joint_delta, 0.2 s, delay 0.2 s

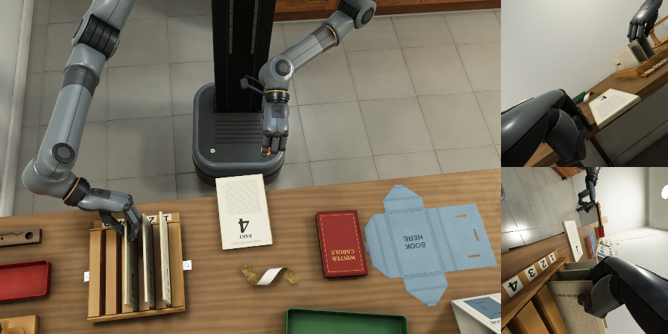R joints 42 38 -8 58 90 -78 -117, 714 -298 979, 60 21 -78, -21 97 10, 0, tips 18 43 121, 25 59 124, 6 58 125, -14 58 122. L joints -6 25 -51 112 -51 -52 79, 479 48 908, 51 -8 -86, -86 -3 -50, 0, tips 23 -44 80, 24 -47 124, 6 -44 75, -13 -40 67. Torso joints 735. Base. Camera 1006 -71 1975, -41 6 -91, 3 100 5

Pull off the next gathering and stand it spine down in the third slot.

R503500501494501498496503t500498500i500502500m500502500r500502500 L515498524474522537523500t500500500i500501500m500500500r500500500 B500500500
